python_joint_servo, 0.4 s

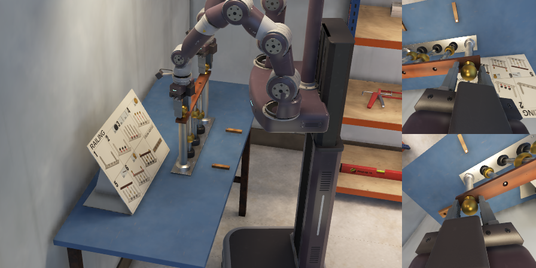R joints 17 0 31 122 0 28 -166, 316 -266 265, 0 0 -100, 52 86 0, 46. L joints -17 13 29 100 0 37 164, 407 83 265, 0 0 -100, 54 84 -1, 46. Torso joints 791. Base. Camera 374 2028 1415, -2 -84 -54, -100 1 1
right.servo_j([0.292, -0.006, 0.536, 2.126, 0.002, 0.487, -2.892])
right.gripper.move(0.046)
left.servo_j([-0.292, 0.234, 0.503, 1.751, 0.009, 0.653, 2.859])
left.gripper.move(0.046)
torso.move(0.791)
base.move(0.000, 0.000, 0.000)

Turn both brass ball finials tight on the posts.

right.servo_j([0.293, -0.011, 0.538, 2.131, 0.011, 0.479, -2.941])
left.servo_j([-0.292, 0.226, 0.507, 1.760, 0.005, 0.642, 2.907])
